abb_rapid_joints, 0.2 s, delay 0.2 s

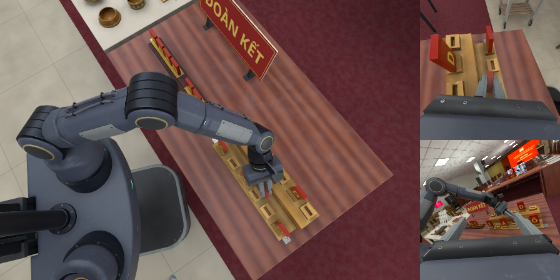R joints 64 9 11 136 70 78 44, 337 -241 300, 65 75 -7, 68 -62 -39, 110. L joints -19 68 -16 70 49 45 73, 588 -66 80, 7 -63 -77, -99 -10 0, 12. Torso joints 538. Camera 427 -73 894, 3 26 -97, 97 -23 -3
T_ROB_R: MoveAbsJ [64.1,9.4,10.9,136.4,70.2,78.1,44.0], vmax, fine, tool0;
T_ROB_R: g_MoveTo 110.0;
T_ROB_L: MoveAbsJ [-19.0,68.3,-15.9,69.7,49.2,45.2,72.9], vmax, fine, tool0;
T_ROB_L: g_MoveTo 11.7;
Set_torso [537.7];

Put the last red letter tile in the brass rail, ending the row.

T_ROB_L: MoveAbsJ [-19.8,66.8,-16.4,70.3,48.7,46.0,74.0], vmax, fine, tool0;
T_ROB_L: g_MoveTo 0.1;
